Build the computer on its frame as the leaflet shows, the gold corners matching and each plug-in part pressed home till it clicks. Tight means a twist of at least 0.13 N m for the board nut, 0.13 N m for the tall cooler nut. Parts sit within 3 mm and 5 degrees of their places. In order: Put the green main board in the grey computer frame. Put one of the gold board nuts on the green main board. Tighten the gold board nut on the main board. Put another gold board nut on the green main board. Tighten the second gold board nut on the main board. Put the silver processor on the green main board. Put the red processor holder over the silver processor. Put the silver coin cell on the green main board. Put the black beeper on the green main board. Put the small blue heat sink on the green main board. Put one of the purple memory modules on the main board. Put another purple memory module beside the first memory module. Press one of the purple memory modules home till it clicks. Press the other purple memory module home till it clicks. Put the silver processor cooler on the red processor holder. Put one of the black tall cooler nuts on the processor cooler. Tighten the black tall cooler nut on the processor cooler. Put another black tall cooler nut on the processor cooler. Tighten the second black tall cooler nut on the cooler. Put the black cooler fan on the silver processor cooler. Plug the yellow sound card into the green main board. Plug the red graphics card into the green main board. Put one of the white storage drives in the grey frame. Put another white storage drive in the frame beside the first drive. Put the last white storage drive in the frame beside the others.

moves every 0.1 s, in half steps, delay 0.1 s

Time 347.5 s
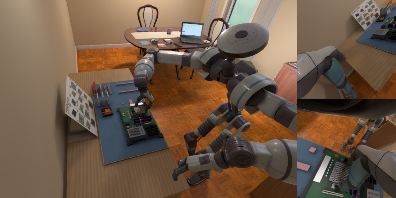C539 R507708483463593494592537515049t522509654i520602654m509555592e523651586 L565677341500600499600500500119t522514652i530370654m506370654e702611318

R534488509i501499501
R543492544i501504501
R511498565i500505500
R470504557i500504500e525486546
R456510521
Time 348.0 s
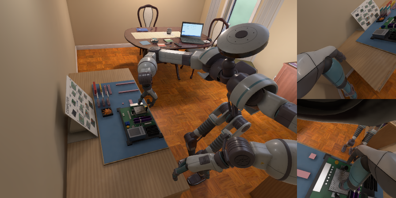C539 R510707492463593493591538515050t522509654i521605655m509555592e528649595 L565676341500600499600500500119t522514652i530370654m506370654e702611318

R469512485
R489508472
R505504478
R509500480
R506502477
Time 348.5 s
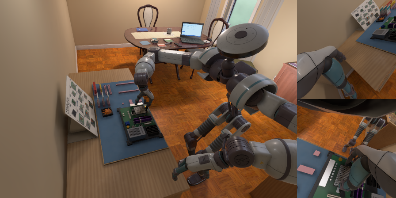C539 R507708490464593494591537517052t522510654i525609655m509555592e525650591 L565676341500600499600500499119t522514652i530370654m506370654e702611318

R500502474i496497499
R495502474i496494499
R489500479i497491500
R489500483i499489500
R499494479i501489501
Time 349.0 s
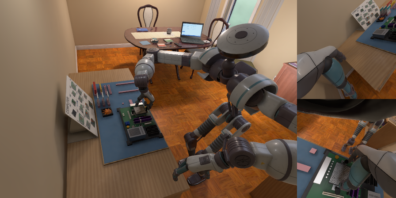C539 R507708484464593494592537516052t522509653i520610654m509555592e523651587 L565677340500600499600500500119t522514652i530370654m506370654e702611318

R513490480
R534490509i501499501
R543492544i501504500
R511498565e534484559
R470504557
